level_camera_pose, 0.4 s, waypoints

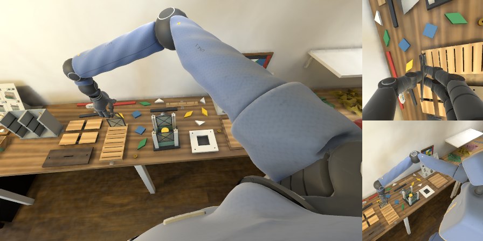R -436 689 636, -4 96 28, -14 27 -95, 0, tips 0 -10 175, 15 10 178, -15 11 178. Base. Camera 907, 0 77 64, 100 0 0
R391672409496596528486527405000t500500500i500500500m500500500 B500500500

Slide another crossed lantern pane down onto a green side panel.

R419651406496598521449516416000t500516492i500485493m500485493
